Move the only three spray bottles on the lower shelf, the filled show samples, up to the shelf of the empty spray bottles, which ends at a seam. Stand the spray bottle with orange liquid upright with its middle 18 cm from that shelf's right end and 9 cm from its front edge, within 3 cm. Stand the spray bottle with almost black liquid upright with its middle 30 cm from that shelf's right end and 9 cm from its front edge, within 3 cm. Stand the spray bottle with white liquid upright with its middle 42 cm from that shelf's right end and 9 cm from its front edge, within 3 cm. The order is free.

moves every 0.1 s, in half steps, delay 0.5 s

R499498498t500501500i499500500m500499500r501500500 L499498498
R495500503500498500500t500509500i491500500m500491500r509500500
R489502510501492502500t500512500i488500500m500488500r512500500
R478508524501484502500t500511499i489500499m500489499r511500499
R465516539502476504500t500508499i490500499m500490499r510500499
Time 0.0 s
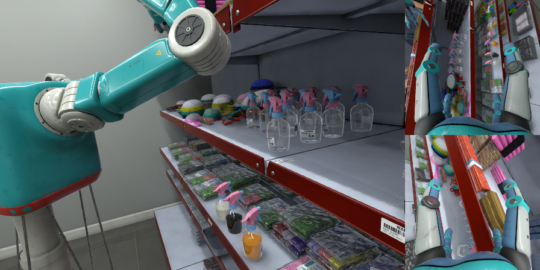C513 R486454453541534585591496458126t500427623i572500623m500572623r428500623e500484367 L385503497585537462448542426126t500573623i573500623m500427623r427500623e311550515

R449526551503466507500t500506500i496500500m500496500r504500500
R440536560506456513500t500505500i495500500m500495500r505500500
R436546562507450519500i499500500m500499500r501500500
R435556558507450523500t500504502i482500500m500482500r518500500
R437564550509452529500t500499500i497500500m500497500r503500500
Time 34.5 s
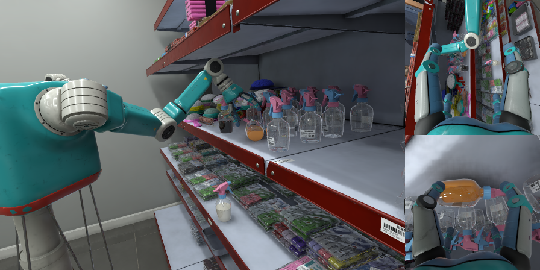C513 R539536480554584497570458558120t500433623i567500623m500566624r434500624e458534458 L385503497585537462448542426126t500573623i573500623m500427623r427500623e311550515

R513530496504500518500
R512528497503500516500t500502500
R510524497502498513500t500506501i493500501m500494501r506500501
R508522498501498511500t500504500i497500500m500498500r502500500
R507514501502500508500i497500501m500497501r503500501
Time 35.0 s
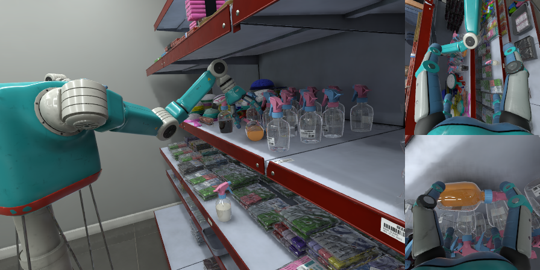C513 R541541479545590499573465559120t500433623i567500623m500566624r434500624e461533457 L385503497585537462448542426126t500573623i573500623m500427623r427500623e311550515

R504506505t500507501i490500502m500490502r510500502
R502502504t500499500i498500500m500499500r501500500
Rt500505501i490500501m500491501r509500501
Rt500499500i502500499m500503499r497500499
R499496498t500505500i494500500m500494500r506500500
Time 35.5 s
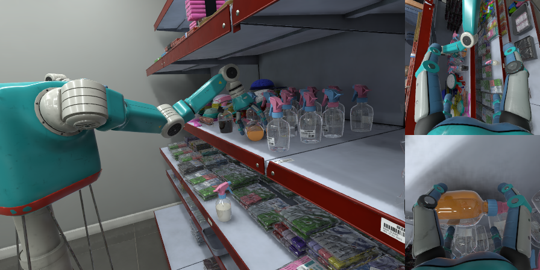C513 R544548479533594500576473558112t500438623i563500624m500563624r437500624e466531455 L385503497585537462448542426126t500573623i573500623m500427623r427500623e311550515

Rt500502499i501500498m500501498r498500498
Rt500503499i499500499r499500498
Rt500503499i498500499m500500498r500500498
Rt500503499i496500499m500497499r503500499
Rt500499500i496500500m500495500r504500500
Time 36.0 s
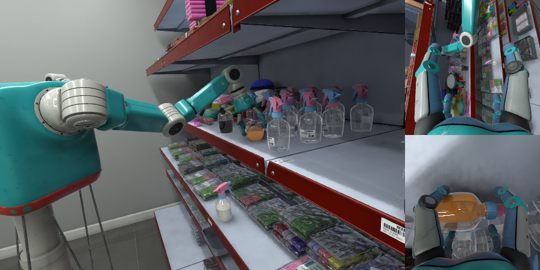C513 R544549480533594500577473558103t500441624i556500625m500558625r442500625e466530455 L385503497585537462448542426126t500573623i573500623m500427623r427500623e311550515

Ri495500500m500494500r505500500
Ri495500500m500494500r505500500
Ri495500500m500495500r505500500
Ri495500500m500495500r500500501
Ri495500500m500495500r499500500
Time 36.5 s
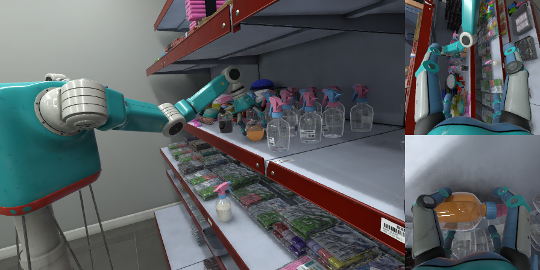C513 R544549480533594500577473558095t500446623i552500623m500554623r445500623e466530455 L385503497585537462448542426126t500573623i573500623m500427623r427500623e311550515

Ri495500500m500495500
Ri495500500m500495500
Ri495500500m500495500
Ri495500500m500495500
Ri495500500m500495500
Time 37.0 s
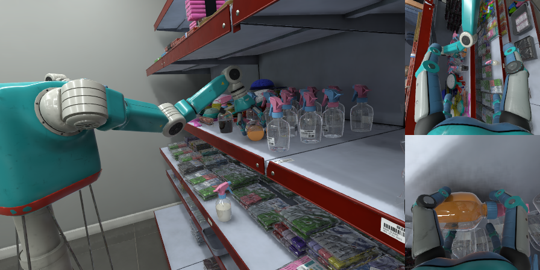C513 R544549480533594500577473558089t500444623i545500623m500547623r448500623e466530455 L385503497585537462448542426126t500573623i573500623m500427623r427500623e311550515

Ri495500500m500495500
Ri495500500m500495500
Ri495500500m500495500
Ri495500500m500495500
Ri495500500m500495500
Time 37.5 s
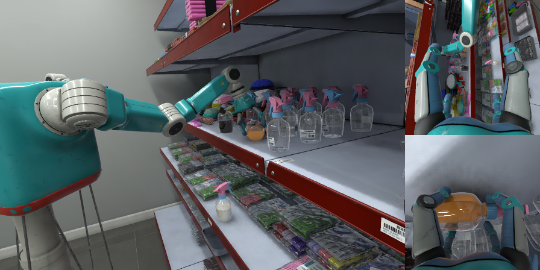C513 R544549480533594500577473558082t500444623i537500623m500539623r447500623e466530455 L385503497585537462448542426126t500573623i573500623m500427623r427500623e311550515

Ri499500500m500495500
Ri501500500m500495500
Rm500495500
Rm500495500
Rm500498500
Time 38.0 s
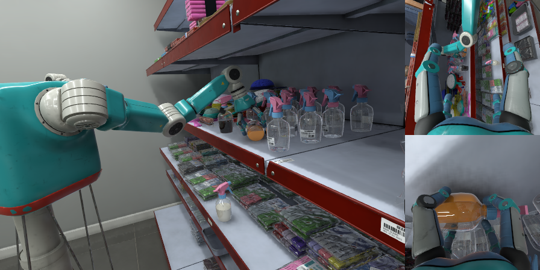C513 R544549480533594500577473558075t500444623i532500623m500533623r447500623e466530455 L385503497585537462448542426126t500573623i573500623m500427623r427500623e311550515

Rt500510500i492500498m500494498r509500500
Rt500516500i484500495m500486495r517500500
Rt500519498i478500492m500480491r524500498
Ri484500494m500480491
hold
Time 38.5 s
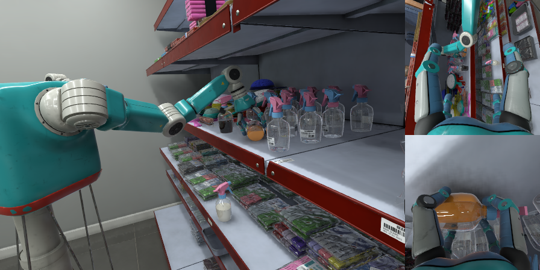C513 R544549480533594500577473558070t500444623i532500623m500527623r447500623e466530455 L385503497585537462448542426126t500573623i573500623m500427623r427500623e311550515

hold
hold
R494494496
R488488494502500499500
R483482493504500498500
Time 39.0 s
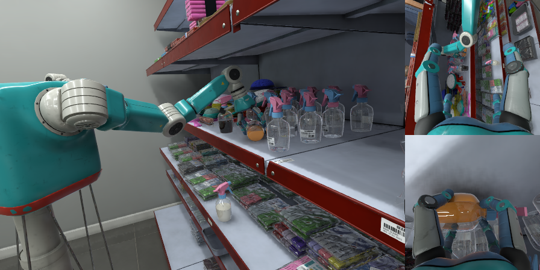C513 R544549480533594500577473558062t500449623i526500622m500525623r450500623e466530455 L385503497585537462448542426126t500573623i573500623m500427623r427500623e311550515

R478478491505502497500i486501495m499481491r523501497
R477472489505502496500i486501495m499481491r523501497
R477470489503502496500i486501495m498481491r523501497
R480476492504502498500i486501495m498481491r523501497e481494511
R487482495i487501495m498481491r523501497e483492510
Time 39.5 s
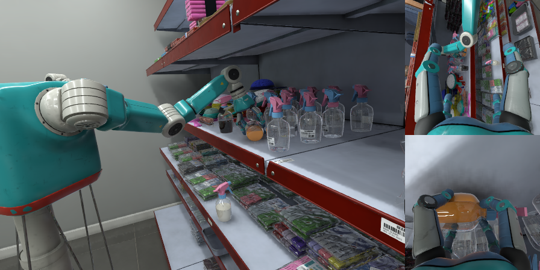C513 R543548480534594501576472558062t500449623i526500622m500525623r450500623e464531456 L385503497585537462448542426126t500573623i573500623m500427623r427500623e311550515

R492488497i487502495m498481491r523502497e489496505
Ri487502495m498481491r523502497e496498502
Ri487502495m497481492r523502497
Ri487502495m497481492r523502497
R498496496i487502495m497481491r522502497
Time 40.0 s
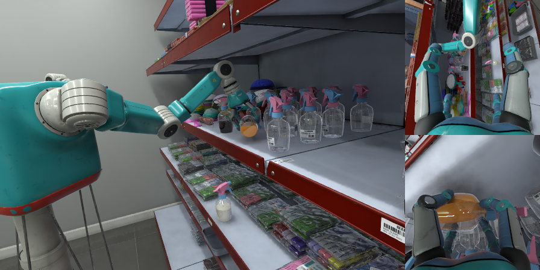C513 R537543478536593505577468556062t500449623i526500622m500525622r450500623e460531458 L385503497585537462448542426126t500573623i573500623m500427623r427500623e311550515

Ri487502495m497481491r522502497e484482512
R500496496500502500500i487502495m497481491r523502497e469462524
R497496499i487502495m497481491r523502497e466450527
R496496497i487502495m496481491r523502497e469448524
R498496496i488502496m496481491r522503497e472446520
